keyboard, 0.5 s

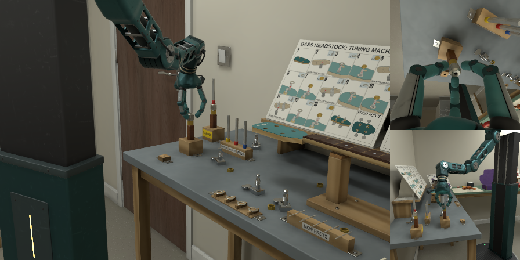R -16 379 1606, 9 98 -19, 43 -21 -88, 31, tips 0 -23 152, 20 11 152, -22 13 153. Base. Camera 1362, 0 26 96, 100 0 0

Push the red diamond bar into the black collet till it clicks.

> d7 r22 w1 i1 q8 index 1 0 1
